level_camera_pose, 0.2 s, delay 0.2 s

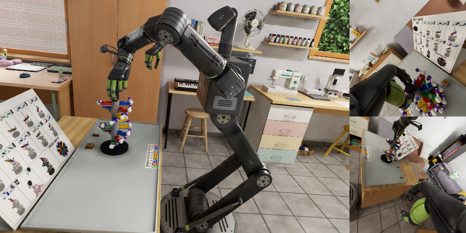R -109 239 1386, 0 100 0, -67 0 -74, 32, tips 15 23 124, 24 70 126, 6 70 125, -10 40 66, -21 39 60. L -216 286 881, 0 100 0, 13 0 99, 26, tips 15 -26 124, 24 -66 125, 6 -67 125, -10 -40 66, -21 -39 59. Base. Camera 547, 4 37 93, 99 -11 0
R473560597500600500433500426032t500500500i500500500m500500500r500500500l500500500 L446571470500600500513500599026t500500500i500500500m500500500r500500500l500500500 B500500500

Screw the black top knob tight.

Ri500501500 L446572470501600500568499573009t501489497i499505498m500508498r500500497l500500497
